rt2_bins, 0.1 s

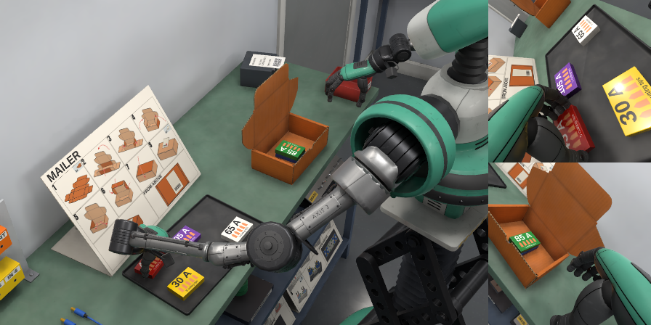R 422 -213 1023, 12 10 -99, 81 57 15, 71, tips 15 4 125, 21 90 126, 4 90 125, -13 90 122, -28 91 108. L 431 515 904, 14 5 -99, -28 96 1, 69, tips 15 -7 125, 21 -90 125, 4 -90 125, -13 -85 121, -27 -86 109. Base. Camera -398 1046 2043, 53 -54 -65, -72 -70 -1

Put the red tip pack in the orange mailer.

0 128 128 128 128 128 128 67 128 128 128 128 128 128 128 128 128 128 128 128 128 128 128 128 128 128 128 128 128 112 128 128 128 128 128 128 128 128 128 129 131 128 128 128 128 128 128 128
